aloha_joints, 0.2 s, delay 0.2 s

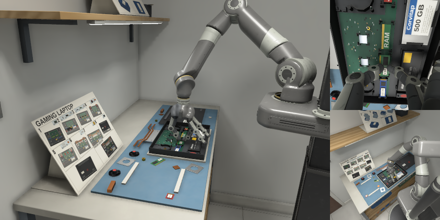R joints 26 47 38 120 -67 38 -150, 511 58 53, 0 0 -100, -97 -24 0, 7, tips 0 -15 176, 30 126 156, 0 15 179, -30 113 167. Torso joints 873. Base. Camera 40 1160 593, 43 -84 -32, -89 -46 2
[0.450, 0.827, 0.665, 2.091, -1.163, 0.663, -2.614, 0.04, 0.000, -0.015, 0.176, 0.030, 0.126, 0.156, 0.000, 0.015, 0.179, -0.030, 0.113, 0.167, 0.873, 0.000, 0.000, 0.000]

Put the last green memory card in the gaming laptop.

[0.454, 0.825, 0.668, 2.092, -1.160, 0.665, -2.618, 0.10, 0.000, -0.020, 0.176, 0.030, 0.126, 0.156, 0.000, 0.018, 0.179, -0.030, 0.122, 0.159, 0.873, 0.000, 0.000, 0.000]
